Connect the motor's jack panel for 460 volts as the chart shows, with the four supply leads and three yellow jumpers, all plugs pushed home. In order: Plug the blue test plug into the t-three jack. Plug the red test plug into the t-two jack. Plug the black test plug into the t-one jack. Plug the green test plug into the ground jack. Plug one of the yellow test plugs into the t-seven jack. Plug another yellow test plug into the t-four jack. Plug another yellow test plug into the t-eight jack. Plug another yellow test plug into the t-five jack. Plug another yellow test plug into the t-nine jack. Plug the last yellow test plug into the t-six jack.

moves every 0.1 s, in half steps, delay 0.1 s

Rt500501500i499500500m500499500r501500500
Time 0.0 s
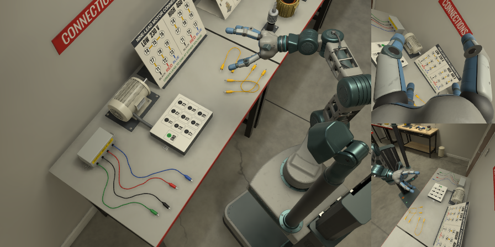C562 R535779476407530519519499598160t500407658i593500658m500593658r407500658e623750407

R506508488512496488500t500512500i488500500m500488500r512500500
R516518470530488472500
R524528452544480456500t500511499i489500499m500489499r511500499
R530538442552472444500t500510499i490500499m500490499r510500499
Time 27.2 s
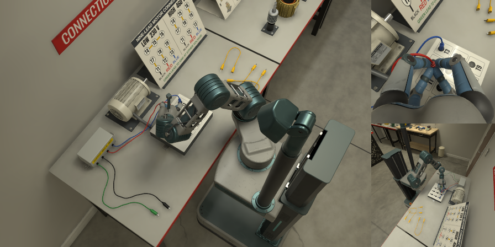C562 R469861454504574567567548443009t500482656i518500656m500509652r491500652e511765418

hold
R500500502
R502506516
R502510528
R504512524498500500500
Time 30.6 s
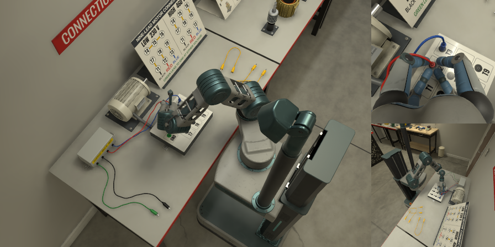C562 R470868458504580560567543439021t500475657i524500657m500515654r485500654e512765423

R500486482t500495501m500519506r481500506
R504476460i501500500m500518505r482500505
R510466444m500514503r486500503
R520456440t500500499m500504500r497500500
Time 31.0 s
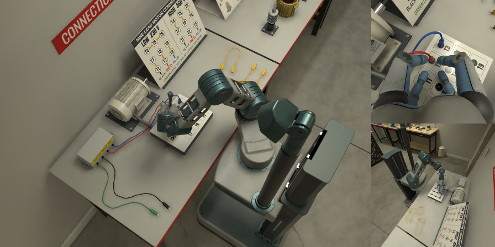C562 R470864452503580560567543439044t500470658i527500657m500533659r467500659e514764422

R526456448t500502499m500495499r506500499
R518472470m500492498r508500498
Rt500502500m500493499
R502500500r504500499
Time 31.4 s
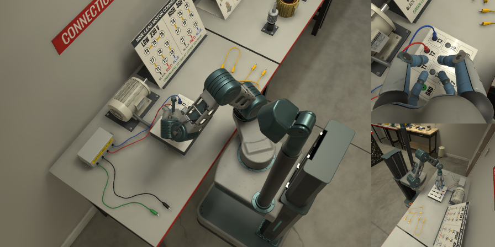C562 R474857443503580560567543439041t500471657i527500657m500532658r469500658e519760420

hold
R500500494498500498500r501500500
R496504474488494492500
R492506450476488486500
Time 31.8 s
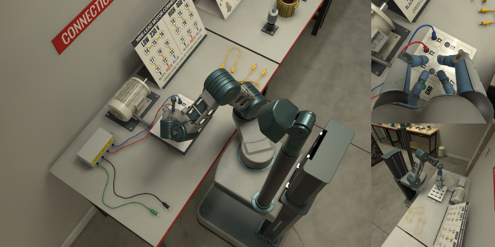C562 R474857442504581559568541439036t500473658i527500657m500528658r472500657e519760419

R488506426464482482500
R486508410456478478500e504502516
R486510402452476478500
R486510400452476478500
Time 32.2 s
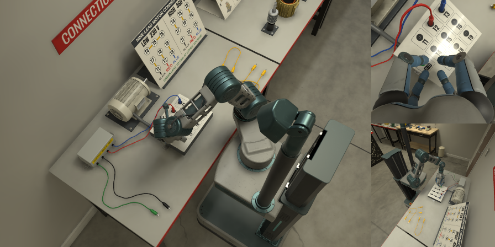C562 R472859425510593537580514442036t500473658i527500657m500528658r472500657e520759422

R484508400452478480500
R484508400452478482500
R486508400452478484500
R486508400452478484500
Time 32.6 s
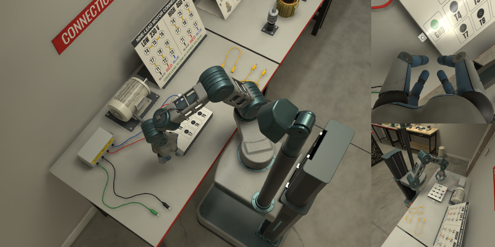C562 R469861403519598507589486456036t500473658i527500657m500528658r472500657e515762424

R486510400452480484500
R488510400452482486500
R488510400452482486500
R488510398452482486500
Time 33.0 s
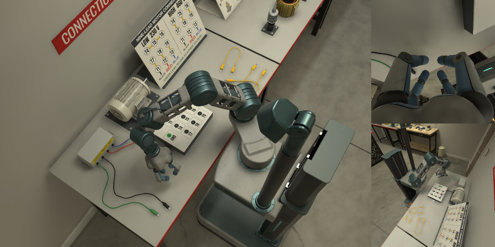C562 R466863381530593480591466479036t500473658i527500657m500528658r472500657e502767424

R488510400452484486500
R490510404456486488500
R492508420464490490500
R492506438472494492500
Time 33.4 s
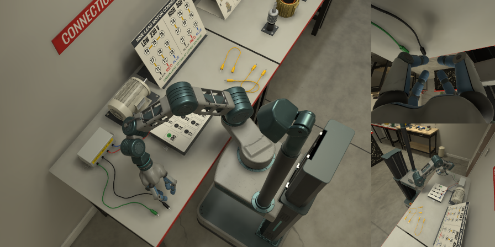C562 R464864359542580457589455502036t500473658i527500657m500528658r472500657e485777419

R496504466484498494500
hold
R500500500498500500500
hold
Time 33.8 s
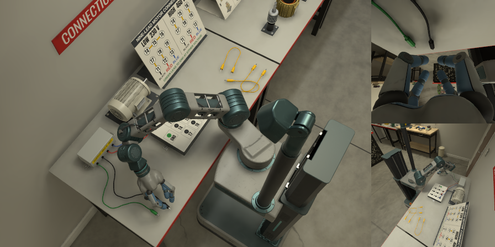C562 R463865353545575451588452508036t500473658i527500657m500528658r472500657e478781416

R498504500
R498524498500490500500
R498544494500480500500
R496554492500484500500
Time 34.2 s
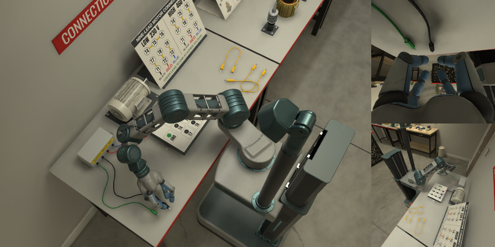C562 R463868353548574453587453513036t500473658i527500657m500528658r472500657e476783415

R498550496500492500500t500501500m500499500
R500532502t500504499i495500498m500494498r506500498
R500516502t500505500i496500500m500495500r505500500
R500506500i496500500
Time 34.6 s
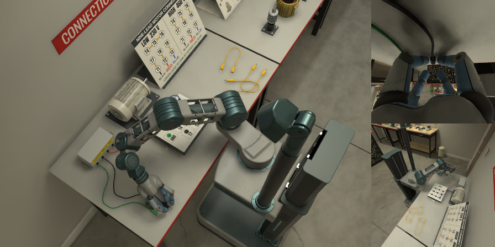C562 R463877352551574456586452518031t500475657i525500657m500525657r475500657e472790412

R500506500t500504501i492500501m500496501r508500501
R500506500t500505500i497500500m500495500r504500500
R500508500t500502500i499500501m500495500r505500500
Ri499500500r502500500
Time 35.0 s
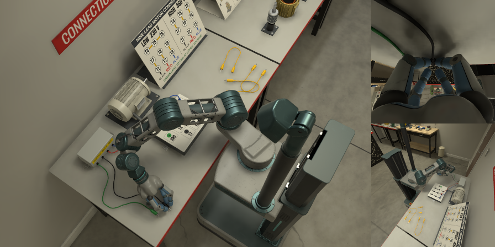C562 R462878352550574456586453518021t500481658i520500657m500520658r481500657e472791412

R502508500t500504498i493500497m500494497r507500497
Rt500509496i486500494m500488493r513500493
Rt500511494i482500491m500484490r517500490
Rm500488493r512500493
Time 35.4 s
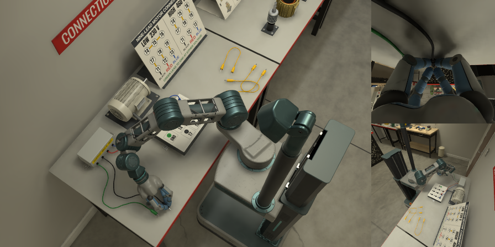C562 R462878352550574456586453518011t500482657i518500656m500512654r489500654e472791412

Rt500510495
R502502502i484500492m500492496
R508490516506498504500e522488510
R516476536514498508500
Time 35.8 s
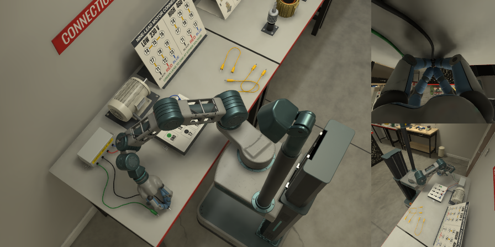C562 R462878353550575456586453518009t500482656i518500656m500511653r491500653e472791412

R520464556522498512500t500508496i486500493m500494497r506500497
R520462572528498512500t500507497i488500494m500496498r504500498
R522470582530496506500t500508496i486500493m500494497r506500497
R522476586528496498500t500510496i484500492m500492496r508500496
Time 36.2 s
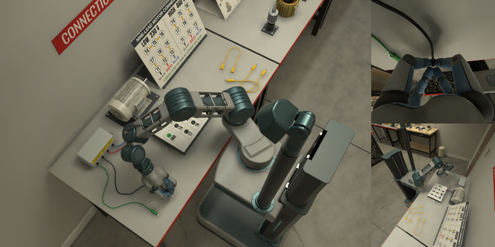C562 R467871366544585470590457512010t500482656i518500656m500511653r490500653e483782417

R526476586524496488500t500510495m500491495r509500495
R528472584518496478500
R526472586510496472500m500492495r508500495
R520476588504498468500
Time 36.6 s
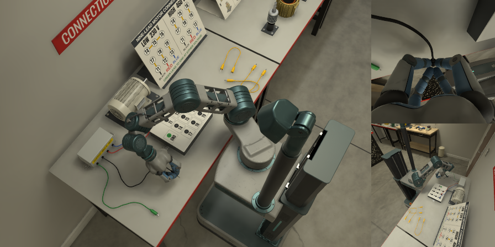C562 R473866385553583484585447507009t500482656i518500656m500511653r491500653e487777422

R512488590500498466500
R502498590498498464500e430520532
R496506580498500468500e434520526
R494512564498500476500e448522520
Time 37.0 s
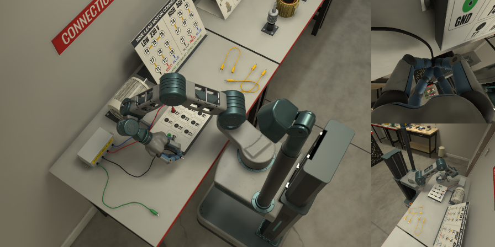C562 R475863402569570484572431507009t500482656i518500656m500511653r491500653e476779430

R500518540498498486500
R504520520
R504514508
R500506502t500506498i489500495m500497499r503500499
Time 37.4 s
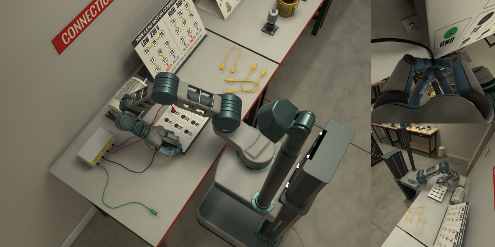C562 R475866411577561483563423509009t500482656i518500656m500511653r491500653e470783434

Rt500503499i493500497m500501501r498500501
hold
Ri494500498r500500499
Rt500501499i498500499m500499499r501500499
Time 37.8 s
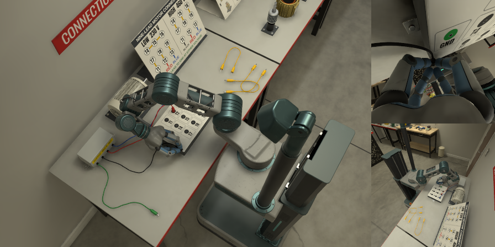C562 R475867411577562483563423509012t500481657i519500657m500512655r489500654e470784434

R500502500t500499500i501500500m500500499
R502504502
R502506502
R500508504i499500499
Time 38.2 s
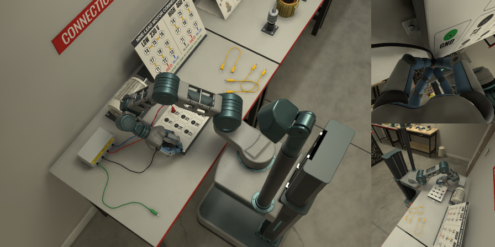C562 R475867411577562483563423509013t500481657i520500657m500513654r489500654e470784435

R500508502
Rt500501500i498500499
R500502500i497500499
Ri497500499
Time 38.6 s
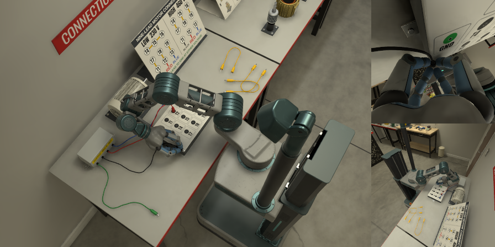C562 R476868412577562483563423508014t500480657i521500657m500513654r489500654e470785435

Rt500502499i496500499
Rt500501500i500500501m500502504r496500504
R498498496t500507497i490500496m500497499r503500499
R496492494502502502500t500514493i480500489m500486492r514500492
R496480492506510510500t500519489i471500482m500477484r523500484
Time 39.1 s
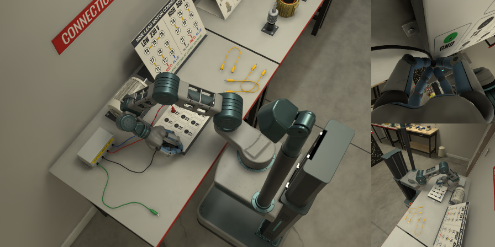C562 R475868412577562483564423508013t500481657i520500657m500513655r488500655e470785435

R498468492512520520500m500480486
R498466494520528528500i473500484m500482488
R496470496524534532500t500516491i474500484r518500488
R494480502528536534500
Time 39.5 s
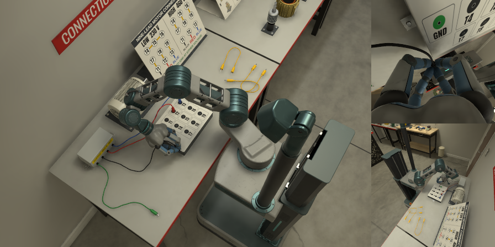C562 R474862410563575480575434489008t500483656i519500656m500510653r492500653e481776436

R492488510532534534500
R488492518534530534500
R484494526538528532500
R480490536542524530500
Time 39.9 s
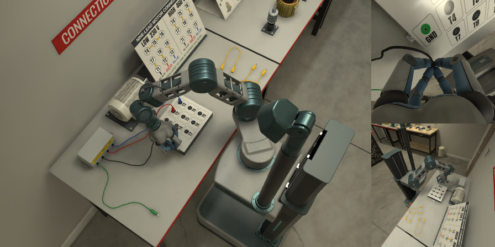C562 R472860412542590486581456460008t500483656i519500656m500510653r492500653e503767436

R478486544546520530500
R476486550548518528500
R478488552550516526500
R480494552554512522500
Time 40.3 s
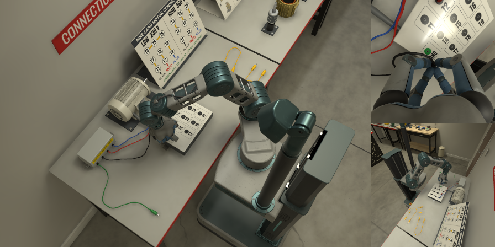C562 R467858422521597510578489438008t500483656i519500656m500510653r492500653e516763430

R482500552556508520500
R486510548558506518500
R488520544556506516500
R490524534548504514500
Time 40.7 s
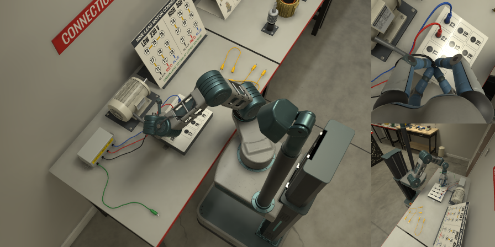C562 R462858436508587549570530435008t500483656i519500656m500510653r492500653e512763420

R494522522538500510500
R498514512524500504500
hold
hold
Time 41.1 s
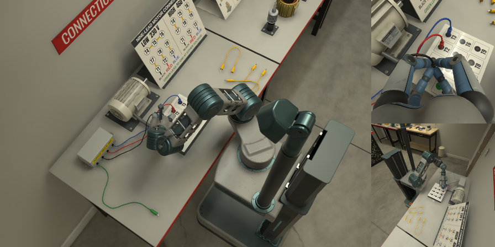C562 R461861441505574567567548443008t500483656i519500656m500510653r492500653e505769411

hold
R502508520
R502512538
R502512534498500502500
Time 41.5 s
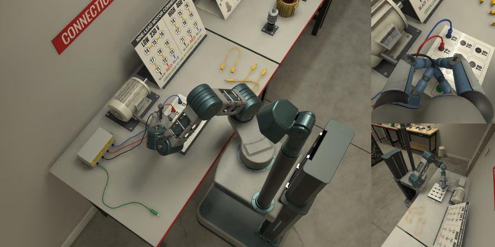C562 R461862444505574567567548443008t500483656i519500656m500510653r492500653e504769411

R500510512
R500510500
R500510498
R500510500
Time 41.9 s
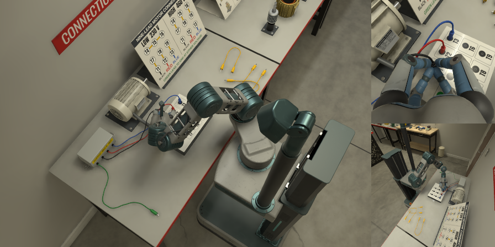C562 R461865446504574567567548443008t500483656i519500656m500510653r492500653e505770413

R500510500
hold
hold
hold
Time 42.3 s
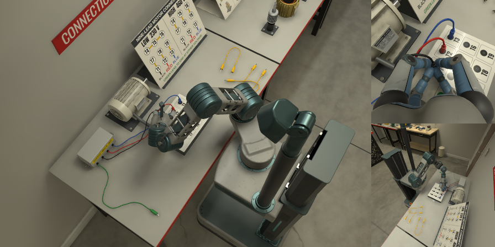C562 R461866446504574567567548443008t500483656i519500656m500510653r492500653e504770413

R502508502498500498500t500521488i467500478m500476482r524500482
R502512502494500498500t500522486i466500476m500474480r526500480
R502514502492500500500i465500476
R502514502488500500500
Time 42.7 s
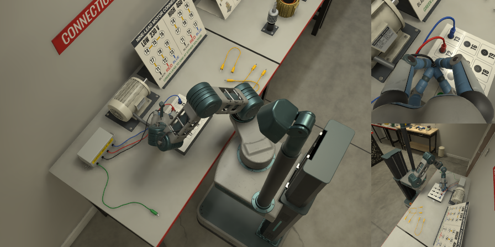C562 R461867446504576565567547442007t500483655i519500656m500509653r492500652e504770414

R500518502488500500500
R500520502490500500500
hold
R500516500
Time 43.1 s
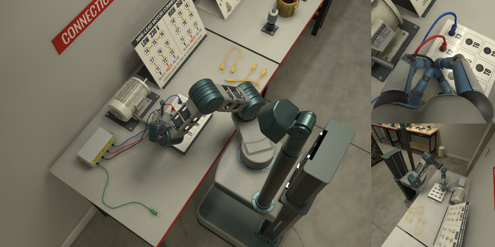C562 R461868446503579561566544439007t500483655i519500656m500509653r492500652e506769416

hold
hold
R500508500t500521488i467500477m500476482r524500482
R502502500t500520489i468500479m500477483r523500483
Rt500514493i476500486m500485490r515500490
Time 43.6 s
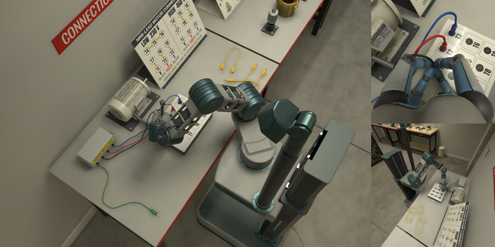C562 R461868446504579561566544439007t500483655i519500656m500509653r492500652e506769416

Rt500502499i492500496m500501500r498500500
Rt500494502i504500501m500513504r485500504
Rt500493502i506500501m500514504r484500504
Rt500493502i506500501m500513504r487500504
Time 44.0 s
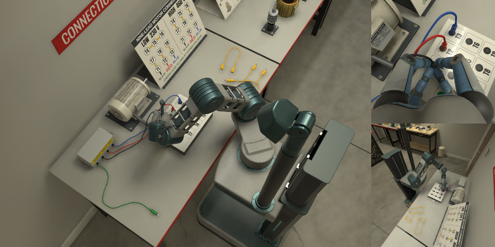C562 R461868446504580560567543439013t500481656i520500656m500512653r488500654e506769417

R500502500t500493502i505500501m500515505r485500505
R498496494m500516505r484500505
R500486482t500495501i502500500m500519506r482500506
R504476460t500497500m500518505r483500505
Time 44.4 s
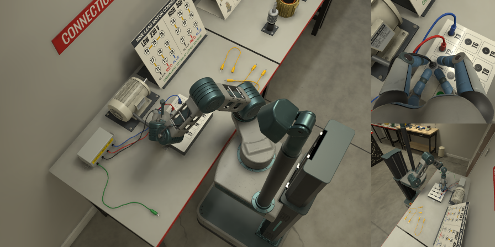C562 R462867446504580560566543439027t500472658i526500658m500519654r481500655e506768417

R510466444m500514504r486500504
R520456438t500501499m500503501r498500500
R526456448t500503499m500495499r505500499
R518472468m500492498r508500498
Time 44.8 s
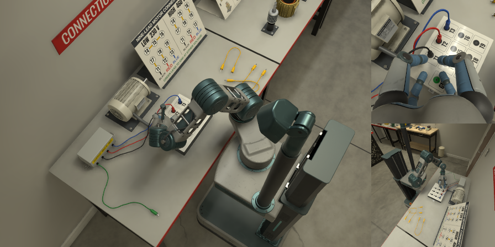C562 R463861437503580560566543439047t500470658i527500657m500536660r465500660e510765413

hold
R500500500m500496499
hold
R500500498498498496500
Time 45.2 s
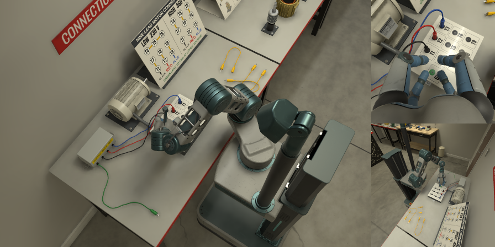C562 R466857432504580560566543439037t500472657i527500657m500529658r472500658e512763412

R492504478488488486500
R484508454476474474500e496504508
R478510430462462464500
R476512416452454458500
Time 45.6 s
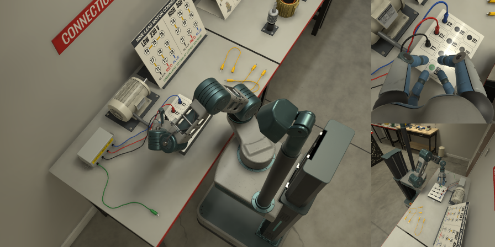C562 R464857427507584553576530442036t500472657i527500657m500528658r472500658e511763413

R474512408448452460500
R476512404446454464500
R478510404446458468500
R480508406446462472500
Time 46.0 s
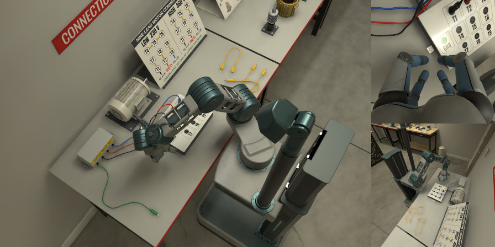C562 R460860409518594529593494464036t500473657i527500657m500528658r472500658e505766416

R480508406448468476500e428526516
R482508408452476478500e410520500
R484508404454480480500
R486508402458484480500
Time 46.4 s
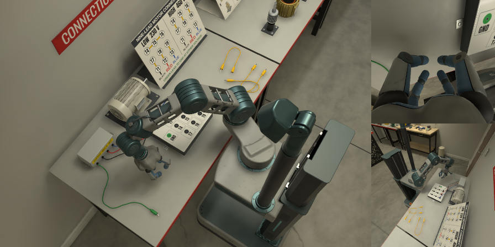C562 R456862386534594499594466500036t500473657i527500657m500528658r472500658e490771417

R488508400460488480500
R486510400464492482500
R488510402466494482500
R488508406470496482500
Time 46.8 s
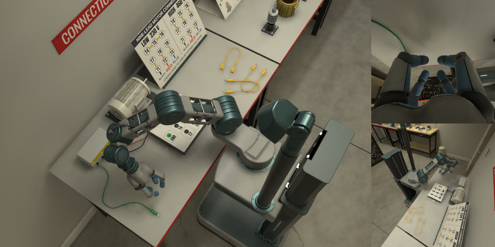C562 R453864364546586478588458521036t500473657i527500657m500528658r472500658e472778409

R490508420476498484500
R492506440484500488500e460532456
R498502468490502494500e478512474
R500500490
